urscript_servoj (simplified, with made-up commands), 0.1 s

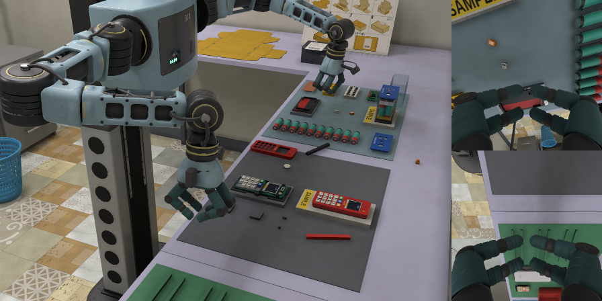R joints 78 91 -85 120 81 -88 29, 372 -417 928, 0 -12 -99, 100 0 0, 7, tips 19 -12 110, 19 12 109, -19 12 109, -19 -12 109. L joints 96 75 -111 92 -88 82 -90, 433 444 882, -11 2 -99, -28 -96 1, 8, tips 19 12 109, 19 -12 109, -19 -12 109, -19 12 109. Torso joints 691. Base. Camera 713 -1099 1492, -34 81 -48, 92 39 0
right: servoj([1.3689, 1.5956, -1.4758, 2.0944, 1.4132, -1.5375, 0.5064])
right: rq_move(238)
right: set_thumb([0.019, -0.012, 0.110])
right: set_index([0.019, 0.012, 0.109])
right: set_middle([-0.019, 0.012, 0.109])
right: set_ring([-0.019, -0.012, 0.109])
left: servoj([1.6756, 1.3128, -1.9299, 1.6014, -1.5384, 1.4250, -1.5725])
left: rq_move(237)
left: set_thumb([0.019, 0.012, 0.109])
left: set_index([0.019, -0.012, 0.109])
left: set_middle([-0.019, -0.012, 0.109])
left: set_ring([-0.019, 0.012, 0.109])
set_torso([0.691])
set_base([0.000, 0.000, 0.0000])

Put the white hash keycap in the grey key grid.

right: servoj([1.3670, 1.5941, -1.4778, 2.0928, 1.4111, -1.5349, 0.5068])
right: rq_move(237)
right: set_thumb([0.019, -0.013, 0.109])
right: set_middle([-0.019, 0.011, 0.108])
left: servoj([1.6223, 1.2622, -1.9747, 1.3945, -1.5158, 1.3373, -1.7631])
left: set_middle([-0.019, -0.011, 0.109])
set_torso([0.692])
